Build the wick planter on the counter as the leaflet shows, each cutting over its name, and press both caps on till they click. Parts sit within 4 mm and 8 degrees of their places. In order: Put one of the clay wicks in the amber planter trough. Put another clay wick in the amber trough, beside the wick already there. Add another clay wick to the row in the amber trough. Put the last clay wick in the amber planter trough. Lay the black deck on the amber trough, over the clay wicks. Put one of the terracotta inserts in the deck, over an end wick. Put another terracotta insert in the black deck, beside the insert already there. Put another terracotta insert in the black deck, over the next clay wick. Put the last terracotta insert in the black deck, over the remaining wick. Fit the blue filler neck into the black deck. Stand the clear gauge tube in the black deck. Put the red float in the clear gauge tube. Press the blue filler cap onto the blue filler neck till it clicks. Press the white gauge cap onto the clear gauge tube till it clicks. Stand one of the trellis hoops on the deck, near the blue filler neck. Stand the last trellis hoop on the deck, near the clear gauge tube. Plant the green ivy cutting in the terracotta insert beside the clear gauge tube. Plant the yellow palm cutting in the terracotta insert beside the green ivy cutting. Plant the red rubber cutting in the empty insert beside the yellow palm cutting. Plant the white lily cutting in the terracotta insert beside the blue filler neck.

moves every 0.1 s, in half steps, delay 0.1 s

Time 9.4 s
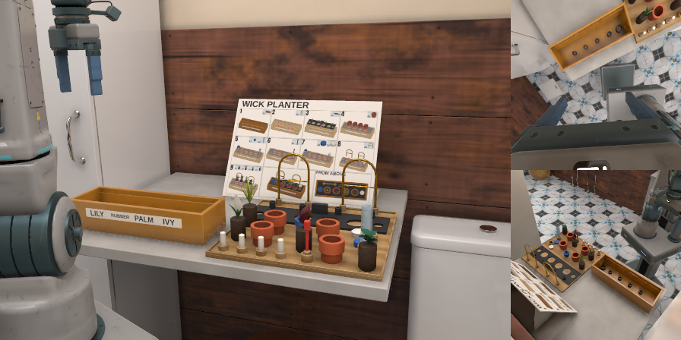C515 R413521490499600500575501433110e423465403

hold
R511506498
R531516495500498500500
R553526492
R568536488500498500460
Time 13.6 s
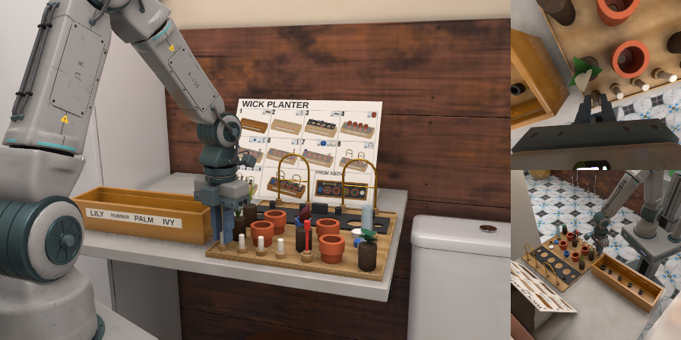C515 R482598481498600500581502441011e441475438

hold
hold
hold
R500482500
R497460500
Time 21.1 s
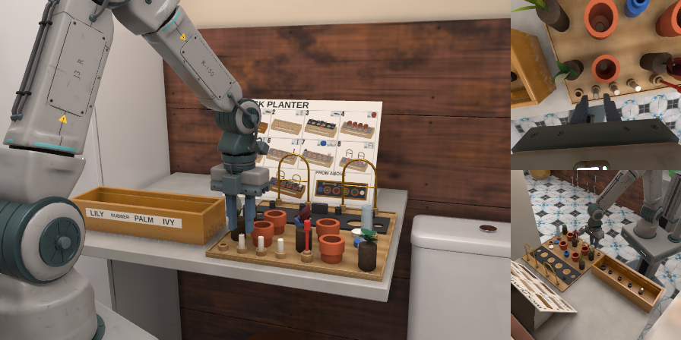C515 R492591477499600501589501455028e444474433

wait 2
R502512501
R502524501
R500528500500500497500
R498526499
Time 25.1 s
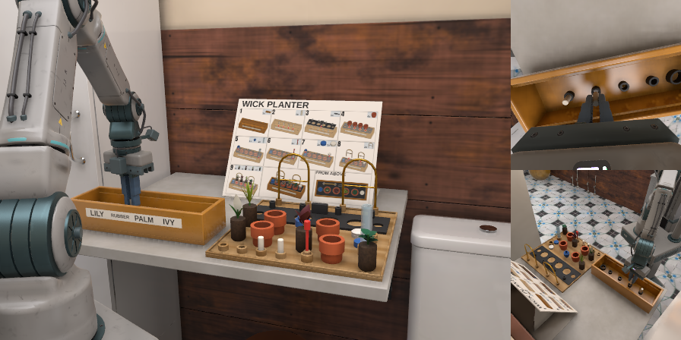C515 R426591520499600501589501455011e422480450

R500502500
hold
hold
hold
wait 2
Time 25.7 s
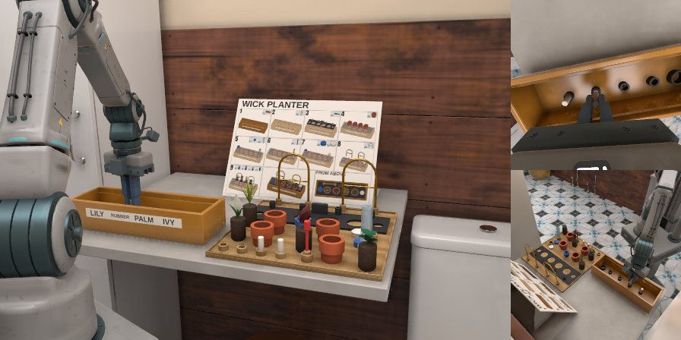C515 R426591520499600501589501455011e422480450

R501506498499500502500
R500514497e496506509
R500518500499500502500e495506511
R500518500
R501518498
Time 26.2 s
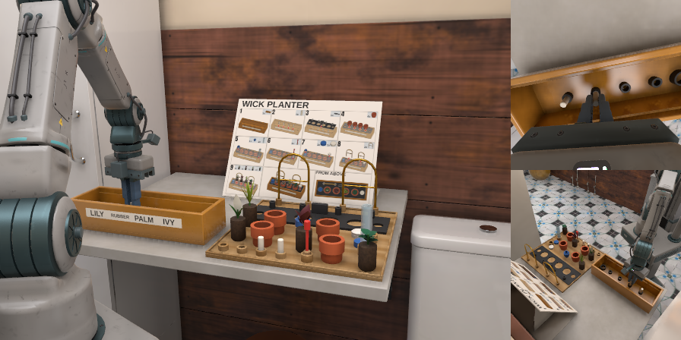C515 R426594520498600500589501455011e421481452

R501518498
R500510500
hold
hold
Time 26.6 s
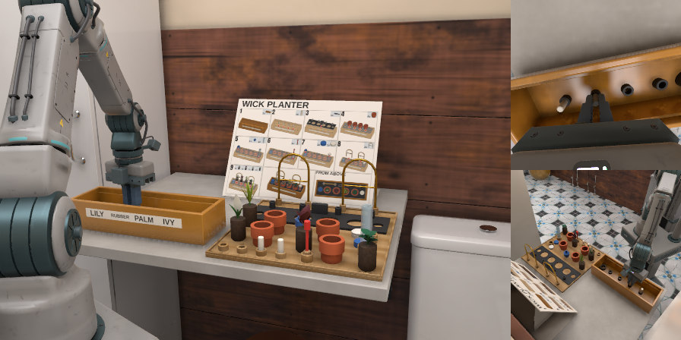C515 R426597520498600500589501455011e421482453

R500502500500500500513
hold
hold
hold
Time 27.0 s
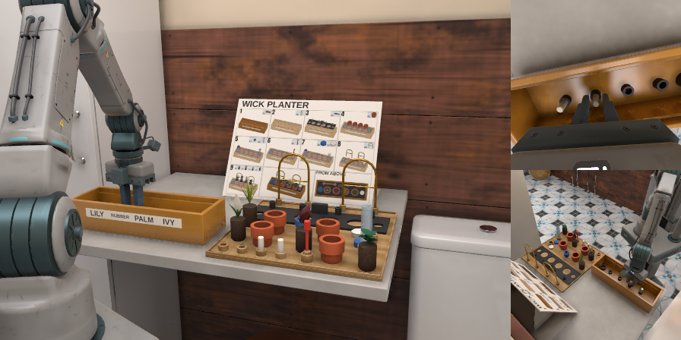C515 R426597520498600500589501455024e421482453

R500488500
R500466500
R513446492
R537434477
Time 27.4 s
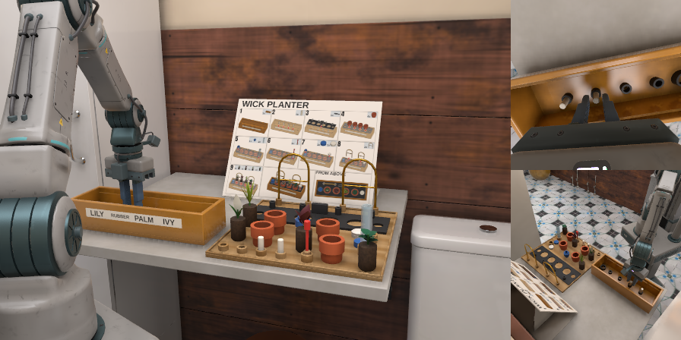C515 R427591520498600500589501455024e422480450

R561438461500500500504
R580448449
R590462442
R595470441
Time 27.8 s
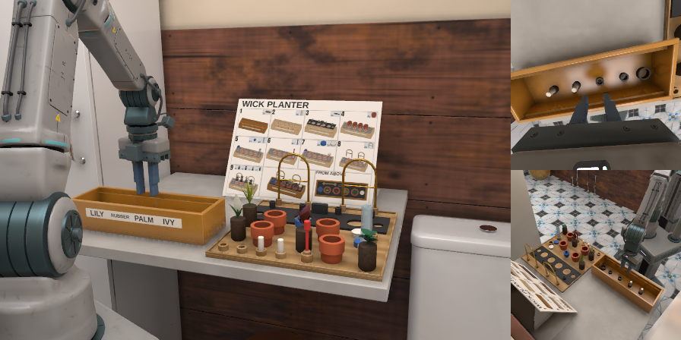C515 R440581512499600501589502455028e425475441

R595474441
R594476440
R595480441
R595484441
